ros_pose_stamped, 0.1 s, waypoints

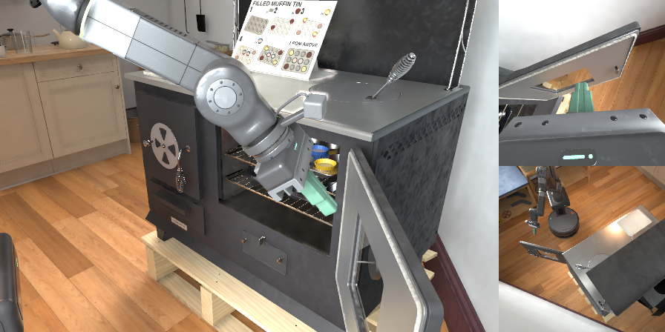R 605 -378 1007, 56 -32 -76, -69 -69 -22, 0. Base. Camera 249 -758 1294, 46 79 -40, 86 -51 0
pose: {position: {x: 0.6051, y: -0.3779, z: 1.0070}, orientation: {x: 0.852, y: -0.394, z: 0.343, w: 0.027}}
gripper: {position: 0.0000}
base: {forward: 0.0000, left: 0.0000, turn_left: 0.000}

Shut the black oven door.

pose: {position: {x: 0.6344, y: -0.4127, z: 1.0106}, orientation: {x: 0.878, y: -0.362, z: 0.308, w: 0.046}}
gripper: {position: 0.0005}
base: {forward: -0.0007, left: -0.0004, turn_left: 0.000}
